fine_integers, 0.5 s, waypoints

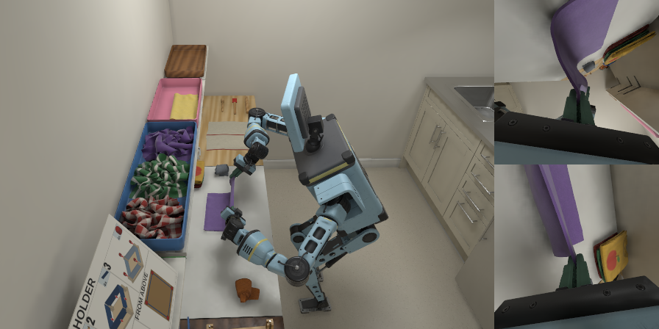R 504 -116 134, 63 2 -77, 77 -5 63, 3. L 508 112 124, -1 -93 -37, 73 -26 63, 4. Base. Camera 524 1316 1348, -5 -78 -62, -100 5 2
50440,-11553,13410,18738,17988,6946,326,50774,11199,12432,18228,7873,-5513,355,0,0,0

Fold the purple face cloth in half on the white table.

46470,-11412,10177,19079,18484,5917,464,46576,11244,9176,19779,6988,-4291,462,-15,8,1
